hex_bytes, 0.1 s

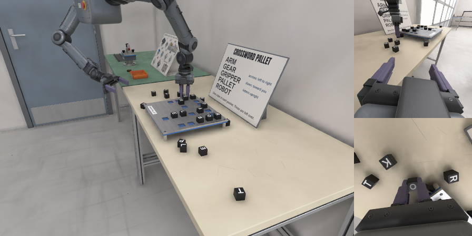R 36 452 1188, 0 100 0, 97 0 -25, 24. L -345 430 1297, 82 18 -55, -58 18 -80, 94. Base. Camera 1324, -1 45 89, 100 2 0

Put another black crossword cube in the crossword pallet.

78182E70E7F47E9871D76800800800800800800000800800800
